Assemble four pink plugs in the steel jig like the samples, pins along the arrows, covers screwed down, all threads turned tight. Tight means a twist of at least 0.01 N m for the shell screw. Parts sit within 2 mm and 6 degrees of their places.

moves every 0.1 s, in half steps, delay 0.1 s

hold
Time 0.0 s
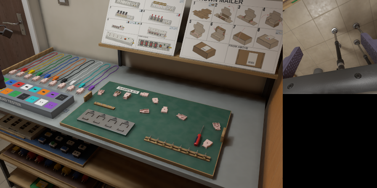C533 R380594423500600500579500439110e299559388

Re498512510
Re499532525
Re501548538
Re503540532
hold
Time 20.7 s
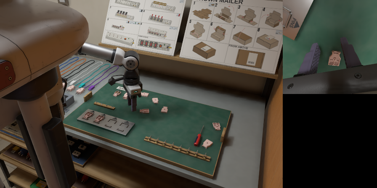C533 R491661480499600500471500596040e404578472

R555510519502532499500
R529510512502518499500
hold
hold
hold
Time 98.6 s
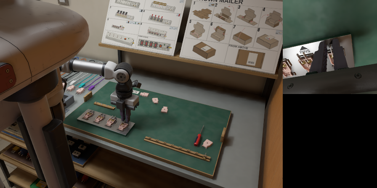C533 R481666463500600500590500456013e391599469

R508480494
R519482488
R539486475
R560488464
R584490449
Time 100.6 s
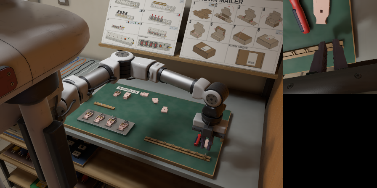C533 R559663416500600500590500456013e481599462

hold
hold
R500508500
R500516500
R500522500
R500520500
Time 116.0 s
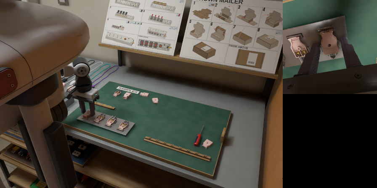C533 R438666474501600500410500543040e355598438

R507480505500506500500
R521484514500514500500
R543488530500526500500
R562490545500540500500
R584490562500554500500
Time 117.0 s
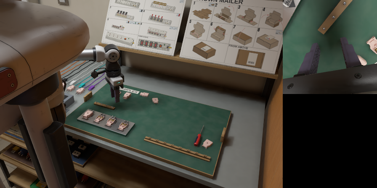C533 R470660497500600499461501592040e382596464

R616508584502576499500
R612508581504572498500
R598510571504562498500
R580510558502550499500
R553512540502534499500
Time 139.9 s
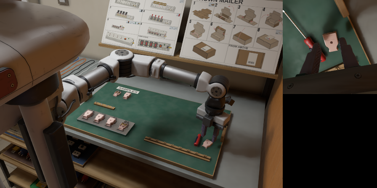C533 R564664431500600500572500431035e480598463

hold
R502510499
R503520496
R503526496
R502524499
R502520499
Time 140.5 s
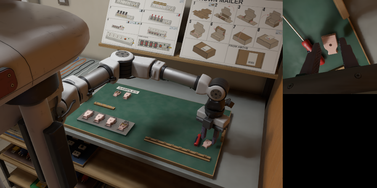C533 R565667430500600500572500431035e480599462

R502514499
R500508500
hold
hold
R500500500500500500483
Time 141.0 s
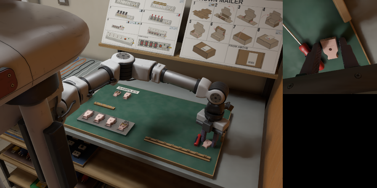C533 R565670431500600500572500431035e481601462

hold
hold
hold
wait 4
R499490498
R499480498
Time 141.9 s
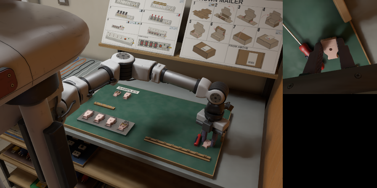C533 R565670431500600500572500431028e481601462

R490470503500498500500
R477468508
R455466514500494500500
R433466519500492500500
R407474528500490500500
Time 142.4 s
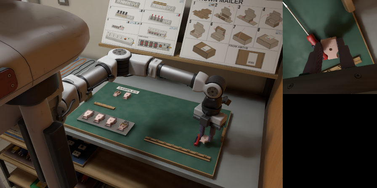C533 R560664432500600500574500432028e476597465

R387482534498490501500
R373488537499488503500
R368492537499486503500
R366496538501486502500
R366500541498486501500e360502516
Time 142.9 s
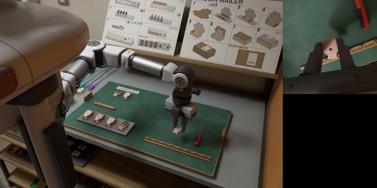C533 R533659440501600500580500440028e450593475

R366504541498486501500
R366506541499486503500
R369508539501486502500
R376508535501488502500
R396508529498490501500
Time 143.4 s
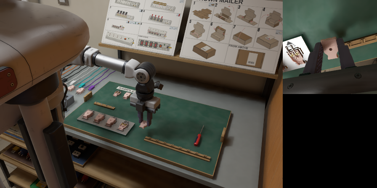C533 R499659449501600500587500450028e413592476

R418508525498490501500
R444510518
R464510509501496502500
R484506504
hold
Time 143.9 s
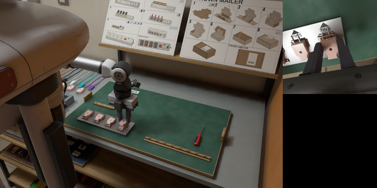C533 R480662455500600500590500456028e391592469

hold
hold
R499506503
R499512503
R501516502500498500500
R500512500
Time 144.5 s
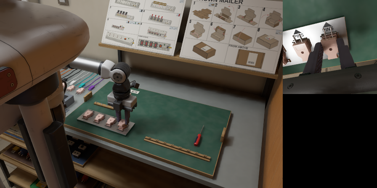C533 R479663455500600500590500456028e391593469

R502508499
R504504498
hold
R500506500
R498508501
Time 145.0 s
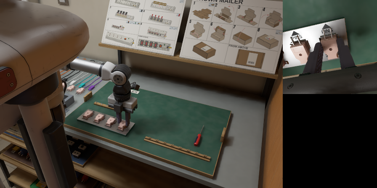C533 R480664455500600501590500457028e391593469

R498514501
R500518500
R500522500
hold
hold
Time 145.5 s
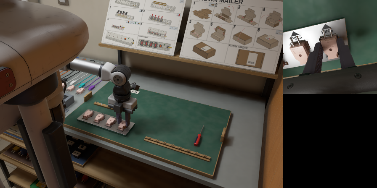C533 R480665455500600501590500457029e391594469

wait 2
R500512500
R500508500
R500504500
R500500500500500500510
R500500500500500500508
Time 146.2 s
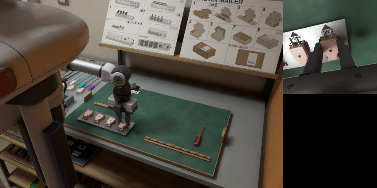C533 R480666455500600500590500457028e391594469

hold
hold
hold
R499496498505500497500
R498492496511500494482
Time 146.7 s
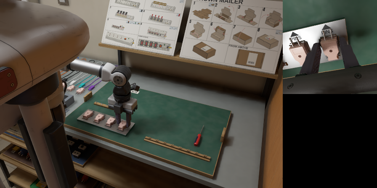C533 R480666455500600501590500457036e391594469

hold
hold
hold
hold
R500496500
R500492500
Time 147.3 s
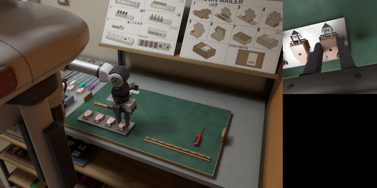C533 R480665455502600505590500457028e390593468

R500488500495500503500
R498486496491500505500
R499490498491500505500
hold
hold
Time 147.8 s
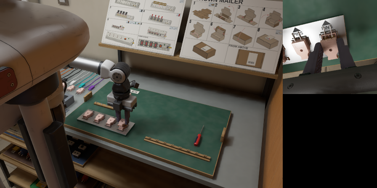C533 R479662455500600500590500457028e391592468

hold
R500506500
R498512501
R499514503
R501512502500502500500
R502508499
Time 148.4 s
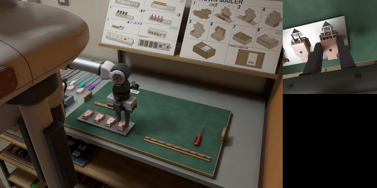C533 R479664455500600500590500457028e391593469

R504504498
hold
R500502500
R498506501
R498510501
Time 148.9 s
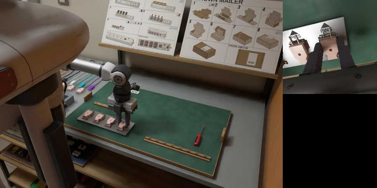C533 R480665455500600500590500456028e391593469

R500512500
R500514500
R500516500
hold
hold
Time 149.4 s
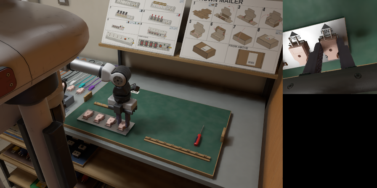C533 R480666455500600500590500456028e391594469

R499506498
R499500498500500500512
hold
hold
hold
R500498500
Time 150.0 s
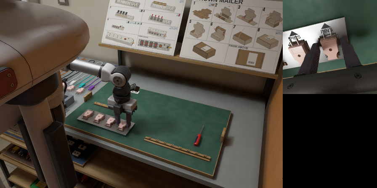C533 R480666455500600501590500456040e391594469

R500490500
R498482501500500500473
R493480508
R487484518
R475488538
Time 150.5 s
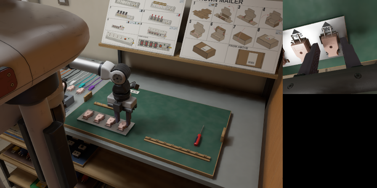C533 R479663455500600501590500456040e390592468

R462490556
R446492578
R433494593
R425498607
R423502612
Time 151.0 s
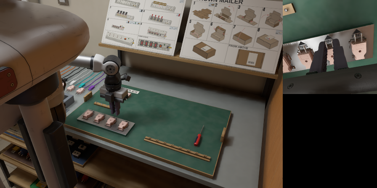C533 R468661470500600500590500456013e379590461

R424504609
R427506603502500499500
R438506589
R449508571
R467510549
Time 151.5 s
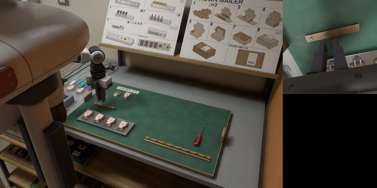C533 R449662496501600500590500456013e370591454

R479510529
R491506514
hold
hold
hold
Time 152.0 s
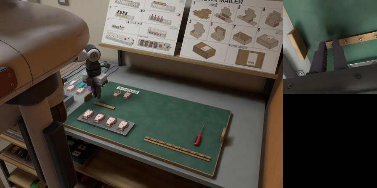C533 R444663504500600500590500456013e369593454

R500508496
R498518492
R498522492
R498520496
R499516498
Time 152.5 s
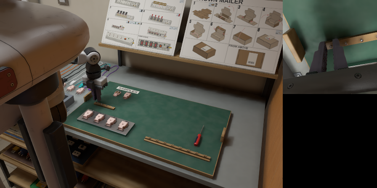C533 R444666502500600501590500456013e368594453

R499510498
R500504500
hold
R500500500500500500487
R500500500
hold
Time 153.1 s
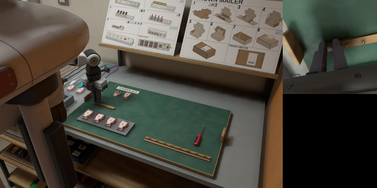C533 R443668502500600500590500456013e368595453

hold
hold
hold
R500494500
R500488500
R500478500
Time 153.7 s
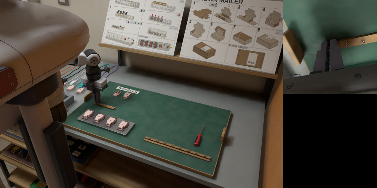C533 R443668502500600500590500456005e368595453

R499472498
R498468492
R497468481500498500500
R494472463500494500500
R491478444498492501500
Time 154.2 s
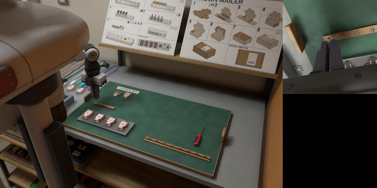C533 R443660500500600501590500457005e367591452

R487486423498490501500
R484494413498488501500
R486502417499488498500
R488504430499488498500
R492504450
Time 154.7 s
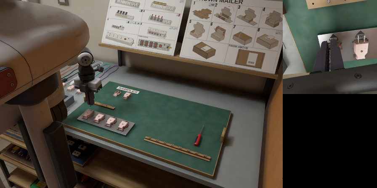C533 R440658481501600501594500466005e360587443

R493502470498496501500
R498502488
hold
hold
R500500500
hold
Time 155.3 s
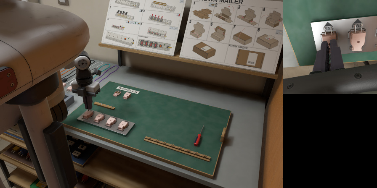C533 R439659475500600500595500468005e357587439

R497502499e497494499
R495508498
R495512498
R497516499
R498514501
R500514500
